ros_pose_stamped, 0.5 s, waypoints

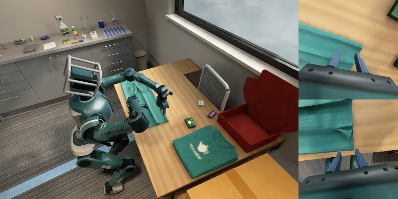R 309 -84 867, 1 1 -100, 16 -99 -1, 41. L 523 -49 859, 0 0 -100, 10 -99 0, 42. Base. Camera 222 -914 1820, 17 72 -67, 95 -30 -8
right_pose: {position: {x: 0.3086, y: -0.0837, z: 0.8665}, orientation: {x: -0.997, y: -0.078, z: -0.004, w: 0.003}}
right_gripper: {position: 0.0413}
left_pose: {position: {x: 0.5233, y: -0.0487, z: 0.8595}, orientation: {x: 0.999, y: 0.052, z: 0.001, w: 0.001}}
left_gripper: {position: 0.0416}
base: {forward: 0.0000, left: 0.0000, turn_left: 0.000}

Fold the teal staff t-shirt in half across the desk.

right_pose: {position: {x: 0.3032, y: -0.0761, z: 0.8148}, orientation: {x: -1.000, y: -0.005, z: -0.004, w: 0.004}}
left_pose: {position: {x: 0.5265, y: -0.0744, z: 0.8157}, orientation: {x: 1.000, y: 0.007, z: 0.000, w: 0.000}}
base: {forward: 0.0000, left: 0.0001, turn_left: 0.000}
